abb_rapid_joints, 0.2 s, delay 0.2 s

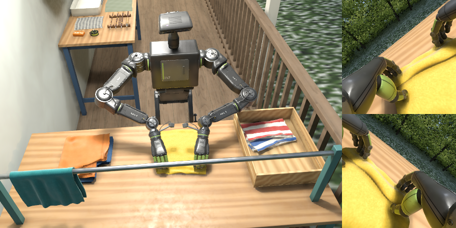R joints 81 37 -110 105 16 -51 97, 550 -90 827, 25 14 -96, 95 16 27, 46, tips 15 16 124, 21 77 126, 4 77 125, -13 78 121, -28 80 109. L joints 64 37 -86 102 19 -55 76, 559 77 828, 24 -14 -96, -95 17 -26, 46, tips 15 -16 125, 21 -78 126, 4 -77 125, -13 -78 122, -27 -80 109. Torso joints 391. Base. Camera 1617 -79 2119, -75 2 -66, 6 100 -3
T_ROB_R: MoveAbsJ [81.4,37.2,-110.3,104.9,16.1,-50.7,96.6], vmax, fine, tool0;
T_ROB_R: g_MoveTo 45.8;
T_ROB_R: Set_thumb [14.7,16.3,124.4];
T_ROB_R: Set_index [21.2,76.9,125.7];
T_ROB_R: Set_middle [3.8,77.2,125.5];
T_ROB_R: Set_ring [-12.7,77.8,121.2];
T_ROB_R: Set_little [-27.6,79.6,109.2];
T_ROB_L: MoveAbsJ [64.1,36.8,-86.3,101.9,18.8,-54.8,76.1], vmax, fine, tool0;
T_ROB_L: g_MoveTo 46.1;
T_ROB_L: Set_thumb [14.9,-16.3,124.5];
T_ROB_L: Set_index [20.8,-77.7,125.6];
T_ROB_L: Set_middle [3.9,-77.2,125.3];
T_ROB_L: Set_ring [-12.8,-78.1,121.8];
T_ROB_L: Set_little [-27.3,-80.0,109.3];
Set_torso [391.0];
Set_base [0.0,0.0,0.0];

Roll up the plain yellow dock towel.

T_ROB_R: MoveAbsJ [81.6,36.2,-109.9,101.7,17.6,-48.6,95.2], vmax, fine, tool0;
T_ROB_R: g_MoveTo 45.5;
T_ROB_R: Set_thumb [14.8,16.5,124.4];
T_ROB_R: Set_little [-27.3,79.7,109.3];
T_ROB_L: MoveAbsJ [64.4,36.2,-86.2,100.3,19.5,-54.0,75.3], vmax, fine, tool0;
T_ROB_L: g_MoveTo 45.7;
T_ROB_L: Set_thumb [15.0,-16.4,124.5];
T_ROB_L: Set_middle [4.0,-76.6,125.2];
T_ROB_L: Set_ring [-12.8,-77.4,121.1];
T_ROB_L: Set_little [-27.1,-79.9,109.3];
